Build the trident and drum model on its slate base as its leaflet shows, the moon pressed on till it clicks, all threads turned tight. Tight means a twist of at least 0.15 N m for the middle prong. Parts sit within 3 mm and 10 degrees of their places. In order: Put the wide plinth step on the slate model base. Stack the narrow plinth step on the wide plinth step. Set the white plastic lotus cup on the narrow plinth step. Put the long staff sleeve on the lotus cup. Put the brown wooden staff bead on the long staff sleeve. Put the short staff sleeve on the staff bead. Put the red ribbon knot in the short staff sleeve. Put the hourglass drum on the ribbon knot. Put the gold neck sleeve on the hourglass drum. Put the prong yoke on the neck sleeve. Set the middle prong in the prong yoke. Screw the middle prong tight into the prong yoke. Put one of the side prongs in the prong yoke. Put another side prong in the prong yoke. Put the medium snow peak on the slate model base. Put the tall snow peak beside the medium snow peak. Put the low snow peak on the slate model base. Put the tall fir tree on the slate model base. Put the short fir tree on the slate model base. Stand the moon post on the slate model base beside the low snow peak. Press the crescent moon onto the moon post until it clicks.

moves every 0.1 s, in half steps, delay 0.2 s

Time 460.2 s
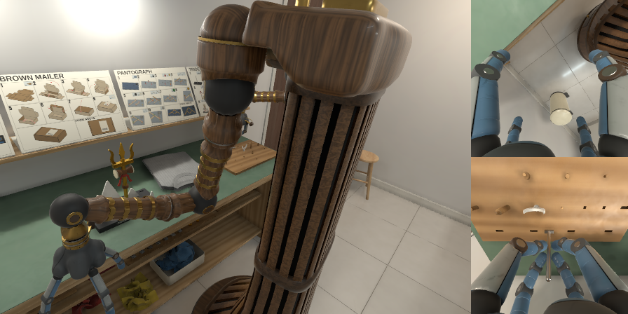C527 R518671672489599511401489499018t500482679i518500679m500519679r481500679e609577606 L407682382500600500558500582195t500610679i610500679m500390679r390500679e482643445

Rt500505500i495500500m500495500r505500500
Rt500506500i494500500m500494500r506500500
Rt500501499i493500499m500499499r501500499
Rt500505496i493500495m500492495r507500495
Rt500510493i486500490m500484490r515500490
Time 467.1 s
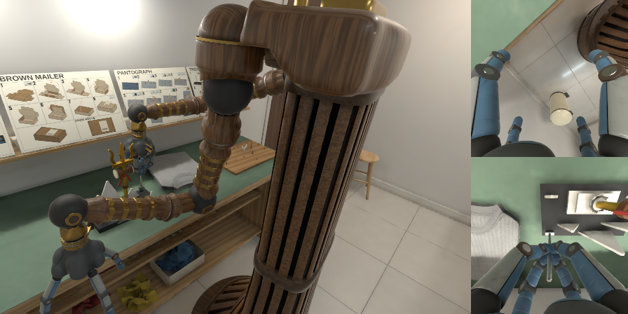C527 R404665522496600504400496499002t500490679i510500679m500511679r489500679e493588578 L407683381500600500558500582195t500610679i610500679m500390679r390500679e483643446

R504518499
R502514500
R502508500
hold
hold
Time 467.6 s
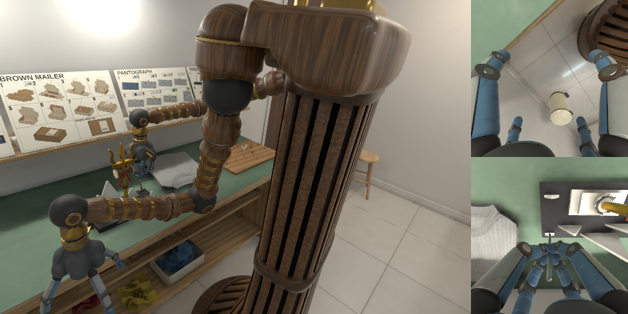C527 R405669522494600506400494499002t500490679i510500679m500511679r489500679e494590577 L407682381500600500558500582195t500610679i610500679m500390679r390500679e483643446

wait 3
Rt500507496i490500494m499489494r511500494
Rt500499500i499500500m500499500r501500500
Ri501500500m500501500r499500500
Rt500499500i501500500m500501500r499500500
Rt500498499i502500499m500502499r498500499
Rt500497499i503500499m500502499r498500499
Rt500492499i508500499m500507499r493500499
Rt500494500i507500500m500506500r494500500
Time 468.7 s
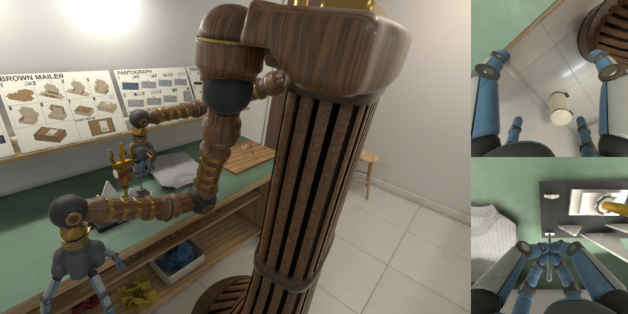C527 R405670522494600506400494499007t500487679i513500679m500514679r486500679e494590577 L407683381500600500558500582195t500610679i610500679m500390679r390500679e483643446

Rt500496501i505500501
hold
hold
hold
R502486500t500496500i504500500m500504500r496500500
R504470501
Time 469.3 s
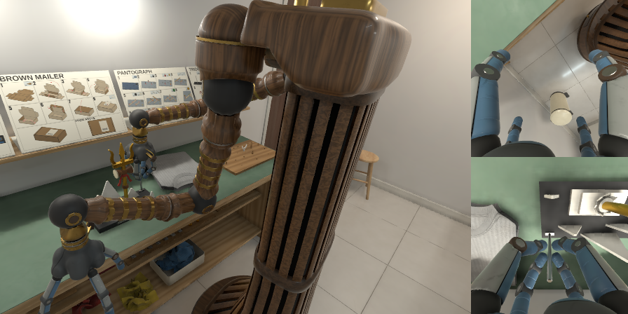C527 R405670522494600506400494499020t500480679i520500679m500520679r480500679e494590577 L407682381500600500558500582195t500610679i610500679m500390679r390500679e483643446

R504444501e490474510
R506422503e489464516
R516416515e499464526
R531424532e516470535
R551448552498500498500e542484548
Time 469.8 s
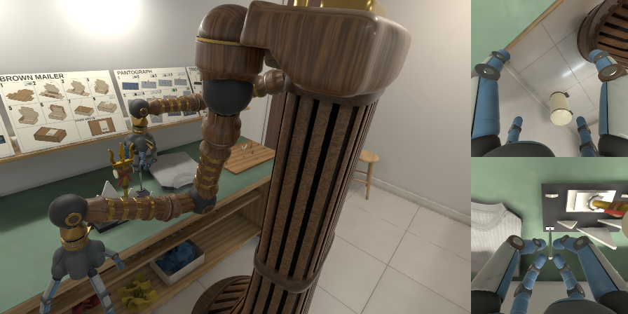C527 R405656522493600507400494499028t500476679i524500679m500524679r476500678e493585580 L407683381500600500558500582195t500610679i610500679m500390679r390500679e483643446

R568472572e565496557
R577492579498502498500e579506557
R578502582e586508554
R578508582499500496500e588508551
R578510582e591506545
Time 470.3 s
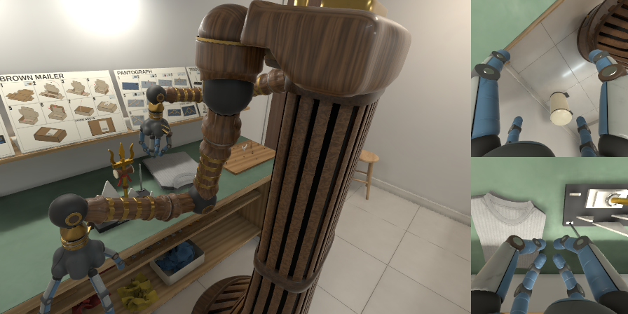C527 R421647539494600506400494499028t500476679i524500679m500524679r476500679e507582594 L407682381500600500558500582195t500610679i610500679m500390679r390500679e483643446

R578512582e594506540
R578512582498500498500e595504536
R579512580e596502532
R577512579e595498526
R577514581498502498500e596494522
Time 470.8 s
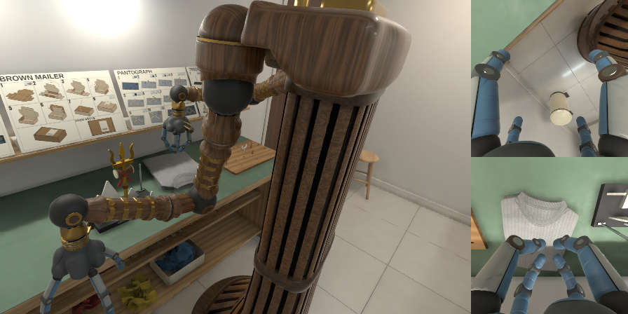C527 R441650562495600504400495499028t500476679i524500679m500524679r476500679e534584606 L407682381500600500558500582195t500610679i610500679m500390679r390500679e483643445

R577514581
R577514579501500496500
R575514577
R575514579498500498500e587488504
R575514579e585486501
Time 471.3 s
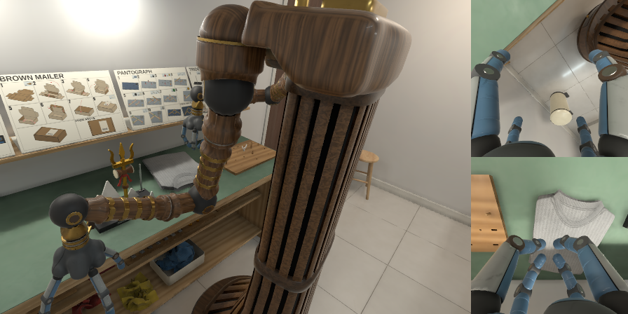C527 R462654584496600504400496499028t500476679i524500679m500524679r476500679e561583612 L407682382500600500558500582195t500610679i610500679m500390679r390500679e482643445

R575514579e582488497
R575514579e576488494
R575514579500500498500e571486493
R575514577e565486490
R575514577498502498500e561486489
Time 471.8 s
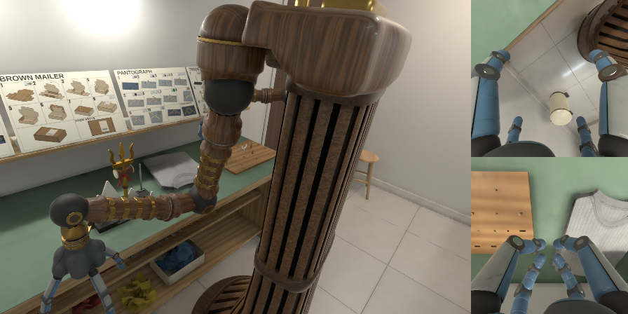C527 R480658604497600503400497499028t500476679i524500679m500524679r476500679e586580612 L407682382500600500558500582195t500610679i610500679m500390679r390500679e483643445

R575516579e555488488
R575516577e549490487
R575516577500500498500e547488486
R575516577e539490487
R575516577e535492488
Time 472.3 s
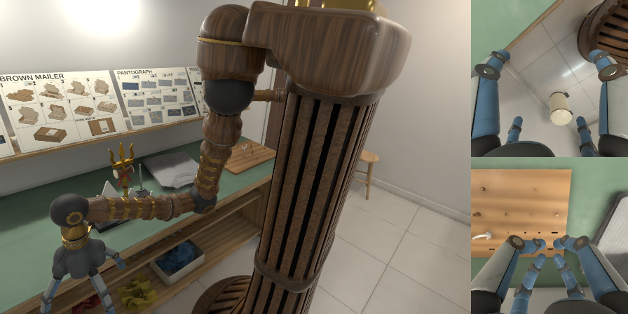C527 R503663629498600501400498500028t500476679i524500679m500524679r476500679e604577608 L407682382500600500558500582195t500610679i610500679m500390679r390500679e482643445

R573518579e528492491
R573520577500500498500
R572524574
R570526572
R560528560e505502497
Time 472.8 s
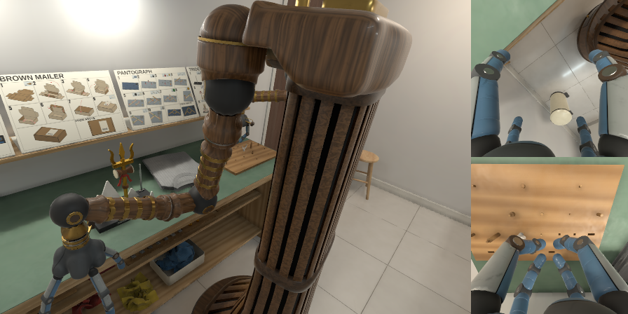C527 R523669651499600500400499499028t500476679i524500679m500524679r476500679e613575605 L407682382500600500558500582195t500610679i610500679m500390679r390500679e482643445

R548528548
R533522532500500498500
R519518518
R509510508
R504504501
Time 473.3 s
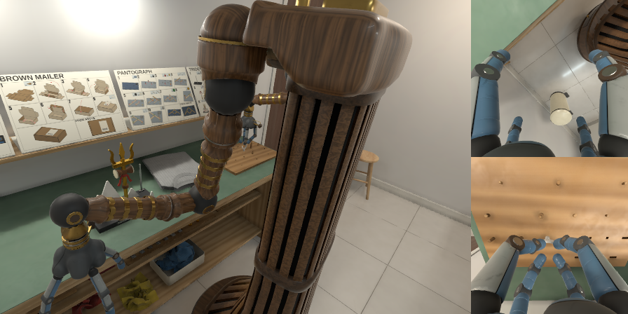C527 R536677665500600499400500499028t500476679i524500679m500524679r476500679e615576604 L407682382500600500558500582195t500610679i610500679m500390679r390500679e482643445

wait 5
R500496498
hold
R499496496
hold
R501496496
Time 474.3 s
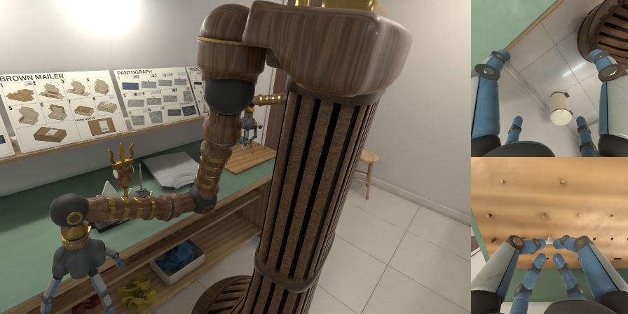C527 R536678666500600500400500499028t500476679i524500679m500524679r476500679e614577604 L407682382500600500558500582195t500610679i610500679m500390679r390500679e482643445

hold
hold
R500502498
R500510498
R501522496498498500500
R501530496
